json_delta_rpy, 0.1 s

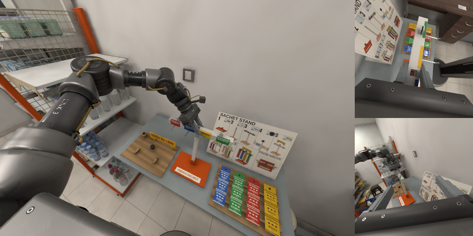R 428 -404 447, 61 79 -7, 79 -61 -3, 110. L 544 39 327, -13 -61 -79, -98 20 0, 28. Base. Head 17 40. Camera 132 25 738, 73 23 -64, 30 -95 0

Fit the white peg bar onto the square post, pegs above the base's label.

{"left": {"position": {"x": -0.3, "y": 0.0, "z": -2.2}, "grip": 0.00}}
